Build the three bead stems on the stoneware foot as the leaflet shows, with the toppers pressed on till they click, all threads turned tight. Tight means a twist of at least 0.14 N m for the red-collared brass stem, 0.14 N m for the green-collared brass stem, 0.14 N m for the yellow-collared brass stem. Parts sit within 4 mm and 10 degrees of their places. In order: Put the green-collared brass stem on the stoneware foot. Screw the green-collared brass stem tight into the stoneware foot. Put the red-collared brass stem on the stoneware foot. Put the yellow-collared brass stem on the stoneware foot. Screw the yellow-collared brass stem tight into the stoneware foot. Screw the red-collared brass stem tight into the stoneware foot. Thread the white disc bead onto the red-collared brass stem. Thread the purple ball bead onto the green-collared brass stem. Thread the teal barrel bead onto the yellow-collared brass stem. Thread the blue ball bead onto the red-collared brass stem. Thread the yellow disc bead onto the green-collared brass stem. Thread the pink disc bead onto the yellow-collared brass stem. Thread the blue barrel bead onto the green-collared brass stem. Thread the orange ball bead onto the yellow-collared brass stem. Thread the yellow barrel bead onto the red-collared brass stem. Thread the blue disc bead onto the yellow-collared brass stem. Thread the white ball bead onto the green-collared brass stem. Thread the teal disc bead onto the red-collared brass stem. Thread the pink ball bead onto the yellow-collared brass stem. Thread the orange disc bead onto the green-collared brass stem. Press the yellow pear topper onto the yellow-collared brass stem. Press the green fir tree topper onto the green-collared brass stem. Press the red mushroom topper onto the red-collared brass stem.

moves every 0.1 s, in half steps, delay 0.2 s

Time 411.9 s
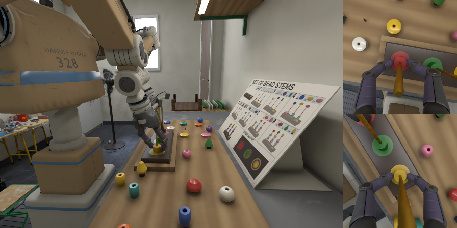C514 R488561371518594530585500448027t500478646i500522646e466458310 L490561414534594508524500403028t500522646i500478647e475463452

R497496505502532501500t500506498i500490496 L497498505500532500500t500493497i500511496
R495498506500574500500t500514495i500479491 L498498508500574500500t500485493i500523490
R493498505498598499500t500521492i500471486 L498498508500600500500t500479490i500530485e516478572
R492498507498610499500t500519492 L497498510500610500500t500480491i500528487e515476592
R494498508500610500500t500520492i500471487 L498496508499610502500t500480491i500528487
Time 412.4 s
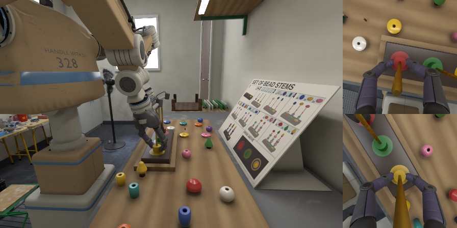C514 R488561371523594526574500433022t500480645i500518646e465459310 L490561414536593502505500400022t500520646i500481646e474462451

R496496507501614498500 L500496509499612502500
R498496508498610499500t500519492i500471486 L501496507500610500500
R499496506498612499500e498514607 L501496507500612500500
R499496506498608499500 L502496505499608502500
R500496504498592499500e490508574 L501496503497592501500e495484509
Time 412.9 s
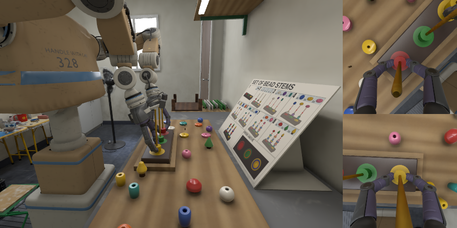C514 R488561372535594495485500401021t500481645i500518646e469461332 L491561414521594472420500440021t500519645i500482646e476459474

R499496502498562499500t500514495i500478491 L499498502497562501500t500485494i500522491e494456461
R497496501499514497500t500505499i500492498 L496496503500514500500t500495499i500508498
R496496498501466498500t500499500i500501500 L495496502502468501500t500501500i500499500e500500500
R496496495500426500500t500497500i500503500e504474457 L493498501502426501500t500503500i500497500e507534522
R497498494500402500500t500495500i500504500 L491498500502400501500t500505500i500496500e509544509
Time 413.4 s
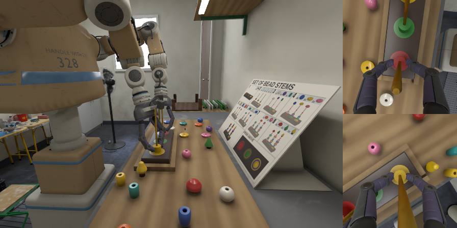C514 R488561372529593478439500421023t500480646i500519647e467463347 L491561415505593464401500486023t500520646i500480646e475452474

R497498492500390500500t500493500i500506500 L493496496500388500500t500506500i500495500e509540473
R497498492502390501500t500496500 L495496493501388498500
R497498492502390501500e497506381 L497496492501390498500
R500498491502390501500t500504500i500495500 L497498492501390498500t500496500i500505500
R501498494500388500500 L497498492501388498500i500505500
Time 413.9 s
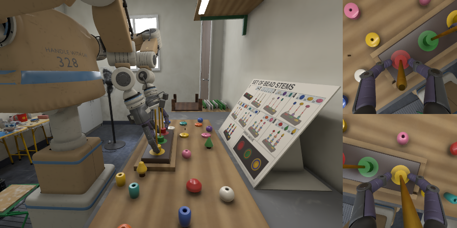C514 R488561372535593508525500403036t500473646i500526647e468457330 L490561415530594482449499414036t500527646i500474647e477460471

R504496497502392501500t500504501 L497498492503390499500t500496500i500505500
R503496499502410501500t500504501i500494500 L497496496503408499500t500496500i500505500e480514422
R503496499502434501500t500505500i500494500 L496496498501434498500t500496500i500505500e480500440
R499496502500462500500t500506500i500499500 L497496501501464498500t500499500i500501500
Rt500505498i500492497 L496498503500488500500t500493498i500512496
